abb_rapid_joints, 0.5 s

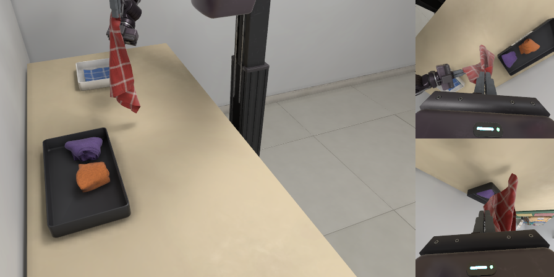R joints 51 51 -77 120 -25 -27 61, 479 5 235, 50 62 -60, -84 52 -15, 2. L joints 142 30 -125 105 -71 39 118, 470 142 440, 4 -2 -100, 67 75 1, 2. Torso joints 847. Base. Camera 632 1336 803, -30 -75 -60, -93 37 0
T_ROB_R: MoveAbsJ [51.5,50.9,-77.3,119.7,-24.8,-27.3,61.4], vmax, fine, tool0;
T_ROB_R: g_MoveTo 1.8;
T_ROB_L: MoveAbsJ [142.1,29.8,-124.5,105.3,-71.4,39.1,117.5], vmax, fine, tool0;
T_ROB_L: g_MoveTo 2.1;
Set_torso [846.8];
Set_base [0.0,0.0,0.0];

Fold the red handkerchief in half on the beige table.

T_ROB_R: MoveAbsJ [62.8,49.3,-73.6,117.5,-50.8,-20.4,72.1], vmax, fine, tool0;
T_ROB_R: g_MoveTo 2.9;
T_ROB_L: MoveAbsJ [141.8,31.2,-128.5,105.3,-68.8,38.3,101.1], vmax, fine, tool0;
T_ROB_L: g_MoveTo 3.0;
